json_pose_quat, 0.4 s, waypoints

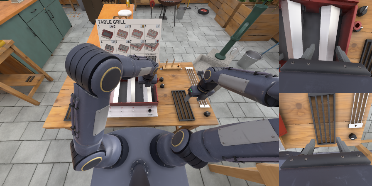R 323 -336 963, 0 0 -100, 3 -100 0, 68. L 447 -59 941, 18 0 -98, 0 -100 0, 68. Base. Camera 41 -3 1504, 53 -1 -85, -2 -100 0
{"right": {"position": [0.323, -0.336, 0.963], "rotation": [0.001, -1.000, -0.017, -0.002], "gripper": 0.068}, "left": {"position": [0.447, -0.059, 0.941], "rotation": [0.001, -0.996, -0.001, -0.089], "gripper": 0.068}, "base": [0.000, 0.000, 0.000]}

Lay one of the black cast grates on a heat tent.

{"right": {"position": [0.323, -0.335, 0.964]}, "left": {"position": [0.408, 0.082, 0.967], "rotation": [0.000, -0.998, 0.000, -0.060]}}
